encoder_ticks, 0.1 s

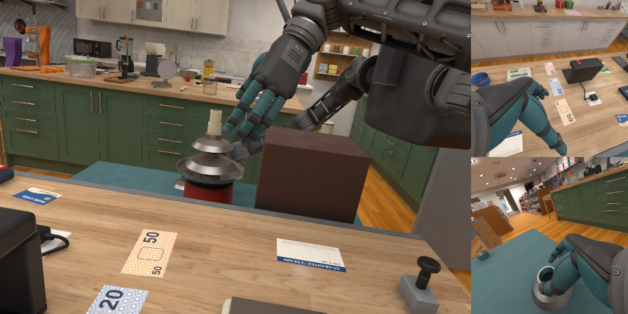R joints 17 40 -41 87 -17 -43 141, 635 -315 48, 68 38 -63, 49 -87 0, 30, tips 15 15 124, 15 78 125, 6 43 73, -10 40 65. L joints 102 70 -86 114 -110 91 -45, 561 343 435, 46 -40 -80, -20 -92 34, 96, tips 15 12 123, 21 -106 124, 4 -106 125, -13 -107 122. Torso joints 373. Base. Camera 630 836 523, -14 -94 -32, -99 11 12
2238,2507,1582,3033,1852,1558,3648,30,15,15,124,15,78,125,6,43,73,-10,40,65,3209,2849,1072,3344,792,3079,1535,96,15,12,123,21,-106,124,4,-106,125,-13,-107,122,373,0,0,2048

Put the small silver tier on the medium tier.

2242,2484,1582,2997,1831,1576,3655,36,15,11,124,15,83,125,6,43,75,-10,40,66,3209,2848,1072,3344,792,3079,1535,96,15,12,123,21,-106,124,4,-106,125,-13,-107,122,373,0,0,2048
